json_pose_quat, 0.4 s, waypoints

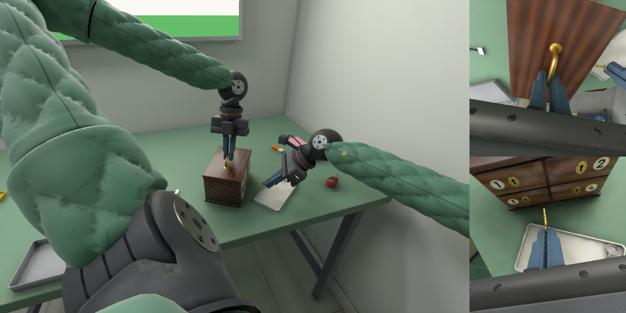R 431 496 53, -53 40 -75, 60 80 0, 2. L 333 590 133, -18 -20 -96, 76 -65 0, 7. Camera 99 89 494, 38 74 -55, 89 -46 0
{"right": {"position": [0.431, 0.496, 0.053], "rotation": [0.336, -0.295, -0.887, -0.113], "gripper": 0.002}, "left": {"position": [0.333, 0.590, 0.133], "rotation": [0.054, 0.901, 0.412, -0.123], "gripper": 0.007}}

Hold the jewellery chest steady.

{"right": {"position": [0.398, 0.482, 0.041], "rotation": [0.336, -0.299, -0.886, -0.114], "gripper": 0.000}, "left": {"position": [0.333, 0.590, 0.134], "gripper": 0.000}}
